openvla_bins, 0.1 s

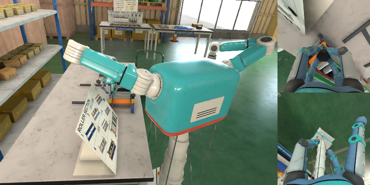R 518 -132 1344, -7 87 50, 34 49 -80, 32, tips 0 -23 123, 92 0 112, 0 23 123, -94 0 111. L -190 -1 1164, -6 86 50, -100 -1 -10, 26, tips 0 19 122, 20 0 122, 0 -21 122, -20 0 122. Base. Camera 1586, 6 -87 -49

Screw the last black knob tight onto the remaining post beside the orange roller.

128 128 128 128 128 128 65 128 128 128 128 128 128 128 128 128 128 128 128 128 129 129 128 128 128 24 128 128 128 128 128 128 128 128 128 128 128 128 128 128 128
